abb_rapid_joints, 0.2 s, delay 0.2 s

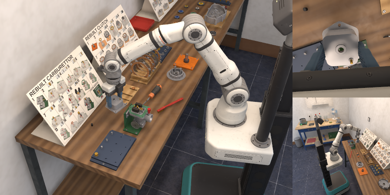R joints -10 28 93 0 58 41, 614 100 986, 1 0 -100, -51 -86 0, 59. Torso joints 464. Base. Camera 287 1340 2119, 11 -75 -66, -99 -14 0
MoveAbsJ [-10.3,28.4,92.6,-0.3,58.4,41.4], vmax, fine, tool0;
g_MoveTo 59.5;
Set_torso [464.3];
Set_base [0.0,0.0,0.0];

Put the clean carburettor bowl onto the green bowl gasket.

MoveAbsJ [-13.4,16.4,103.1,-0.2,59.9,36.5], vmax, fine, tool0;
g_MoveTo 52.7;
Set_base [0.2,0.0,0.0];
